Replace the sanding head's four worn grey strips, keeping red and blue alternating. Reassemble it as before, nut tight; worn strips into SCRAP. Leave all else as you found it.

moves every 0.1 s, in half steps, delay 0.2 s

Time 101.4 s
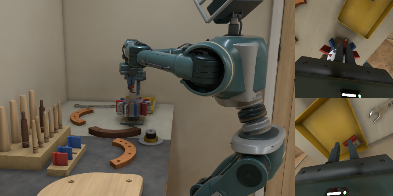C514 R486611704500600500408500539024e558551682 L482592662496598518597500523007e496540578

L500504500
hold
hold
L500506500
L500516500
L500536500
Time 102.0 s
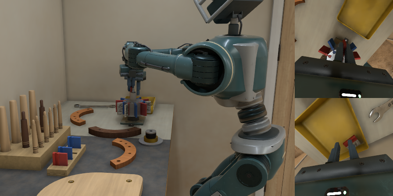C514 R486611704500600500408500539024e558551682 L482594662496598518597500523007e496542578

L498550501
L498554501
L501548502
L501532502
L501516502500500500514
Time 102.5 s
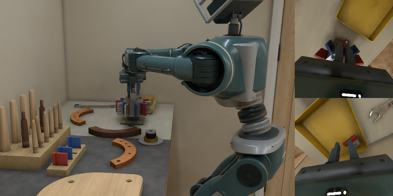C514 R486611704500600500408500539024e558551682 L482604662496598518597499523007e496547578

hold
hold
hold
hold
hold
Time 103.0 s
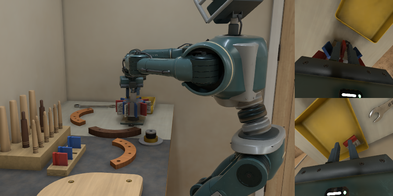C514 R486611704500600500408500539024e558551682 L482609662496598518597499523021e496549578

hold
L500490500
L499476498e496482498
L497448495500498500500e490464492
R501498497 L494422483499496498500
R500490488 L485406453500488496500
R498474473 L477406420499482494500
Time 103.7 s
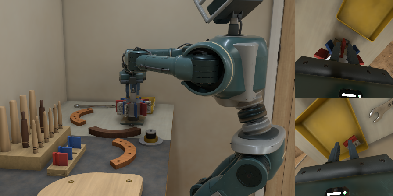C514 R486612704500600500408500539024e558551682 L482601661496598518597500524021e495546578

R495448438 L468428395498476492500
R492422406 L466454384495474491500e442474395
R492404388 L466478380494472490500e451482394
R492402380 L466492380494472490500
R490418377499500498500 L463502379494474490500
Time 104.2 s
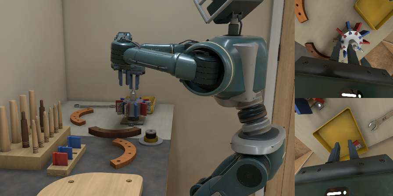C514 R484598689500600500408499539024e560547684 L475582638499599516591495541021e482535557

R490438377 L464504381495474491500
R490466377 L464504381495472491500e485502396
R491488379e464486464 L464502381495472491500e493500394
R490504377 L464500381494472490500e501504398
R489518380 L465500383492474491500e509502403
